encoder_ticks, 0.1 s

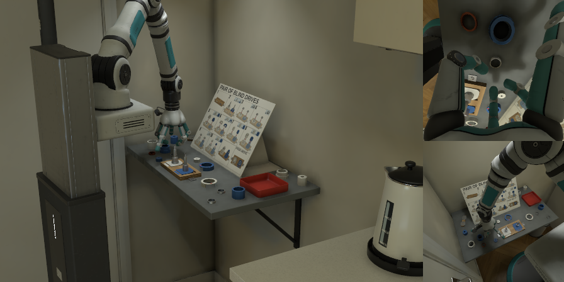R joints -34 43 115 -1 23 79, 440 259 53, 0 -1 -100, 72 -70 0, 40, tips 0 -28 133, 113 -37 129, 17 23 133, -16 22 133, -113 -37 129. Torso joints 787. Base. Camera -678 -1674 792, 53 79 -31, 83 -56 -1
1658,2537,3354,2039,2305,2951,40,0,-28,133,113,-37,129,17,23,133,-16,22,133,-113,-37,129,787,0,0,2048

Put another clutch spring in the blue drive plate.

1655,2553,3341,2043,2298,2959,39,0,-28,133,113,-37,130,17,23,133,-16,22,133,-112,-36,130,787,0,0,2048
